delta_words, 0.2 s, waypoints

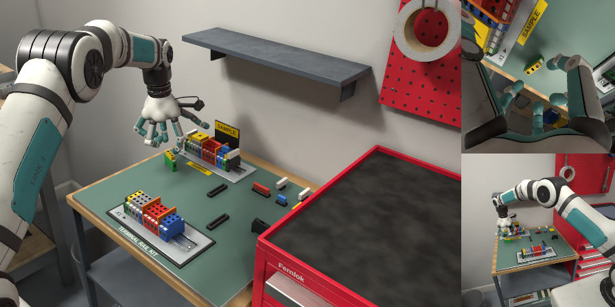R -158 557 993, 6 100 3, -86 6 -51, 102, tips 0 -123 124, 35 -11 146, 16 22 108, -16 22 108, -35 -11 146. Base. Camera 650, 1 50 86, 100 -3 0

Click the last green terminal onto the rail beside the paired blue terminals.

R left 1 down 13 away 8 ccw 2 open 1t500498498i500500500m500500500r500500500l500500501 B500500500
